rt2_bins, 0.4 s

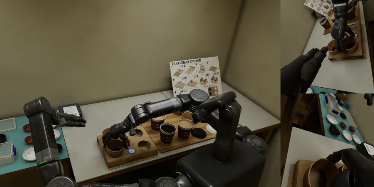R 481 175 85, 0 0 -100, 63 78 0, 89, tips 15 -4 125, 24 101 126, 6 99 126, -10 43 56, -22 42 51. L 501 399 220, 0 0 -100, -43 90 0, 30, tips 56 -104 75, 26 -143 96, 4 -153 102, -18 -145 97, -40 -123 85. Base. Camera -311 611 933, 70 -49 -51, -54 -84 7

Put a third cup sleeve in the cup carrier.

0 128 128 128 128 128 128 1 128 126 128 128 128 129 128 129 128 129 125 133 128 128 133 128 128 128 128 128 128 177 128 128 128 128 128 128 128 128 128 128 128 128 128 128 128 128 128 128
